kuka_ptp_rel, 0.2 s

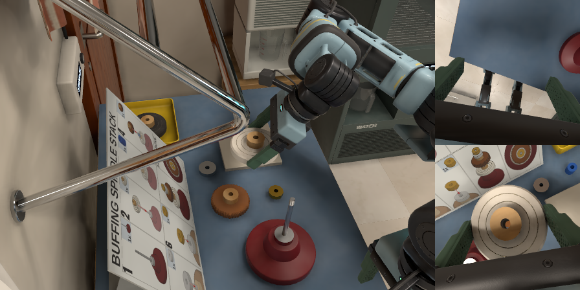R joints 140 73 -88 137 -105 99 85, 445 -347 209, 52 -25 -82, -42 -91 1, 92. L joints 149 22 -87 100 -61 98 -100, 428 58 275, 0 0 -100, 0 -100 0, 110. Torso joints 360. Base. Camera 730 188 828, -25 -65 -72, -94 34 2

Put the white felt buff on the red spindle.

R: PTP_REL {A1 1.84, A2 -9.00, A3 0.57, A4 -1.40, A5 3.24, A6 3.50, A7 7.70}
R: GRIP(92.0)
L: PTP_REL {A1 0.18, A2 -0.02, A3 0.10, A4 -0.10, A5 0.10, A6 0.14, A7 -0.01}
SET_torso({t1 -1.3})
